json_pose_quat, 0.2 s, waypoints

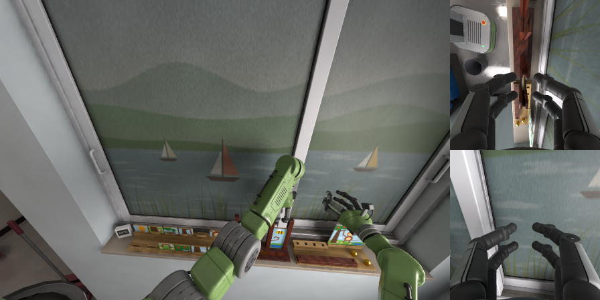R 701 -276 1262, 94 33 0, 33 -94 0, 25, tips 19 -21 146, 18 20 146, -18 20 146, -18 -20 147. L 625 -69 1175, 5 1 -100, 98 20 5, 28, tips 18 22 147, 18 -22 147, -18 -21 147, -18 21 147. Base. Camera 123 22 1721, 86 25 -45, 28 -96 0
{"right": {"position": [0.701, -0.276, 1.262], "rotation": [0.118, -0.697, -0.118, -0.697], "gripper": 0.025, "thumb": [0.019, -0.021, 0.146], "index": [0.018, 0.020, 0.146], "middle": [-0.018, 0.020, 0.146], "ring": [-0.018, -0.020, 0.147]}, "left": {"position": [0.625, -0.069, 1.175], "rotation": [0.016, 0.631, 0.775, 0.018], "gripper": 0.028, "thumb": [0.018, 0.022, 0.147], "index": [0.018, -0.022, 0.147], "middle": [-0.018, -0.021, 0.147], "ring": [-0.018, 0.021, 0.147]}, "base": [0.000, 0.000, 0.000]}

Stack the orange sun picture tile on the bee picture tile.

{"right": {"position": [0.701, -0.276, 1.263], "rotation": [0.118, -0.697, -0.119, -0.697], "ring": [-0.018, -0.020, 0.146]}, "left": {"position": [0.615, -0.020, 1.181], "rotation": [0.015, 0.631, 0.775, 0.018], "gripper": 0.032, "thumb": [0.018, 0.024, 0.147], "index": [0.018, -0.024, 0.147], "middle": [-0.018, -0.023, 0.147], "ring": [-0.018, 0.024, 0.147]}}
